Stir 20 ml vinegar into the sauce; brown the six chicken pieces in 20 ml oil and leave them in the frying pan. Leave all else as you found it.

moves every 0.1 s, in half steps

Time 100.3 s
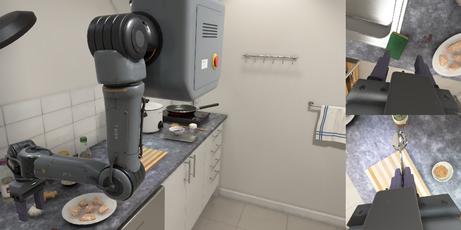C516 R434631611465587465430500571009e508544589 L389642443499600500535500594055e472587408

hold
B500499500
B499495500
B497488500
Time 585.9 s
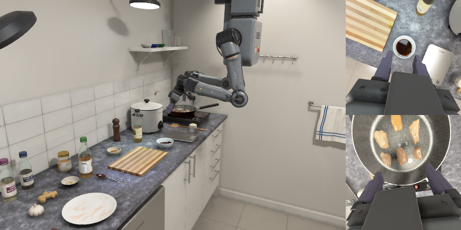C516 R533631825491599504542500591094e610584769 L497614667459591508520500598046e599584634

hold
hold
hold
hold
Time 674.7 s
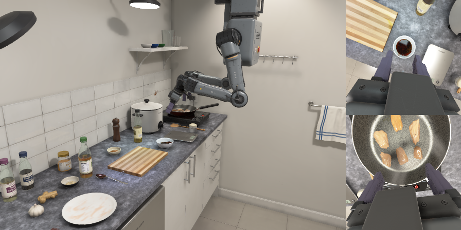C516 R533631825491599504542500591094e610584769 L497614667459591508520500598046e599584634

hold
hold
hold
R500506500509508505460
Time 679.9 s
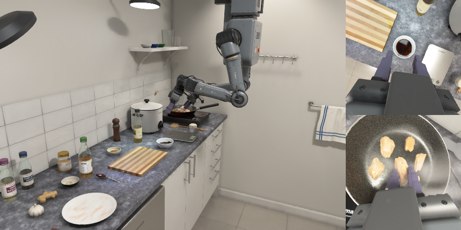C516 R530647826442576529495461592022e639586767 L497614667459591508520500598046e599584634

R487488507569422479500e537476585
R486492508572424479500
R486496508574426480500
R486498508575428478500
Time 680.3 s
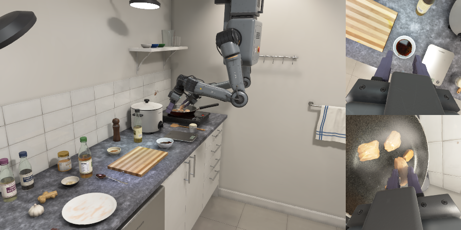C516 R526645828434568533440427531021e646580786 L497614667459591508520500598046e599584634

R484498507575430478500
R484504507579432478500
R486512508583436478500
R486516508583440478500
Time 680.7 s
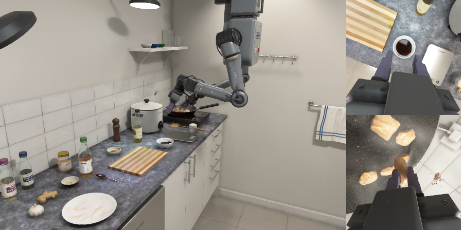C516 R523646829428559536431444454020e643574799 L497614667459591508520500598046e599584634

R487516507582442477500e474490522
R494522503568452481500
R504528498549466486500
R516526493523482488500
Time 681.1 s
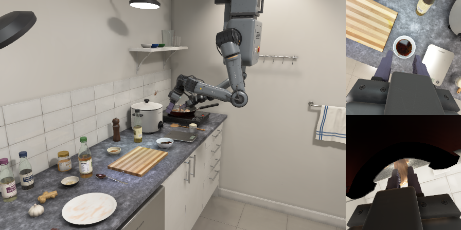C516 R522651830422551537451488414020e639572803 L497614667459591508520500598046e599584634

R526524487500494484500
R531522485489498475500
R531520485484500468500
R527518488484500468500
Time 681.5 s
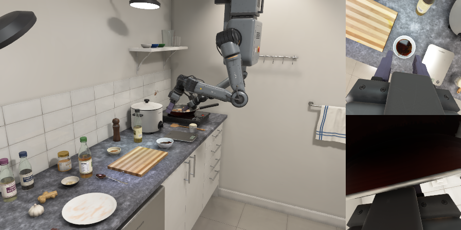C516 R528656827431565532452492413020e641569806 L497614667459591508520500598046e599584634

R522516489486500472500
R513510493492500482500
hold
hold
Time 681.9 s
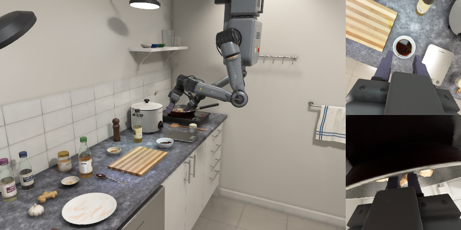C516 R531658826441576527451493413020e640568809 L497614667459591508520500598046e599584634

R500500500498500499500
hold
hold
hold
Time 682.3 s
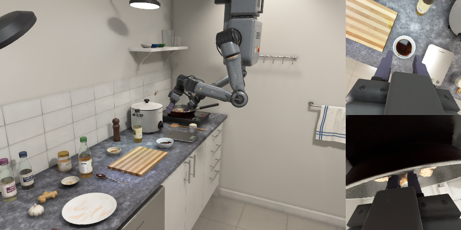C516 R531658826441576527451493413020e640568809 L497614667459591508520500598046e599584634

hold
hold
hold
hold
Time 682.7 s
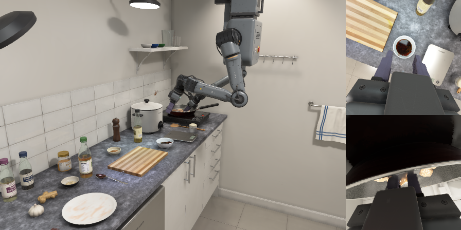C516 R531658826441576527451493413020e640568809 L497614667459591508520500598046e599584634

hold
R500500500500500500520
hold
hold
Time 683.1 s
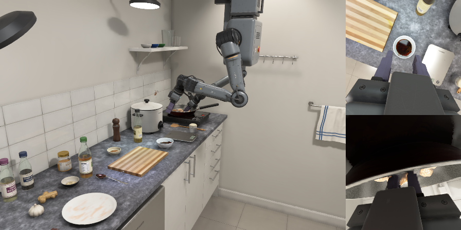C516 R531658826441576527451493413020e640568809 L497614667459591508520500598046e599584634

hold
hold
hold
R501490498
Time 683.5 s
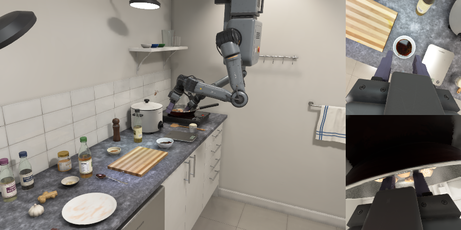C516 R531658826441576527451493413040e640568809 L497614667459591508520500598046e599584634

R506466497
R509448500495508502500
R506442506482526508500
R501454507466546515500
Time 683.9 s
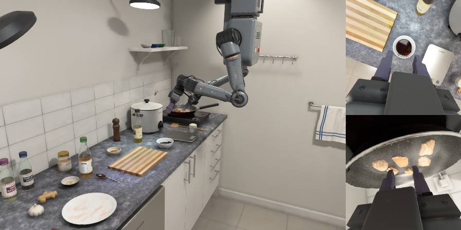C516 R532648826442577527444486419040e645565811 L497614667459591508520500598046e599584634

R495476513450564523500
R490494517441576527500e502540451
R489502519439580527500e495546440
R491502520437582526500e489544439
